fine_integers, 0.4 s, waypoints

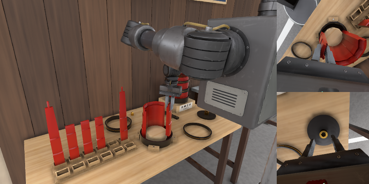R 498 -468 76, -1 0 -100, -1 -100 0, 54. L 429 2 228, -1 2 -100, 87 49 0, 16. Base. Camera -191 620 631, 78 -52 -35, -56 -83 0
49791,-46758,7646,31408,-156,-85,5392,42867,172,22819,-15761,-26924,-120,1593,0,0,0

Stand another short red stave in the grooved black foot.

49815,-46775,7614,31411,-155,-92,5392,43159,-292,19136,-15633,-26819,-357,918,-2,0,0
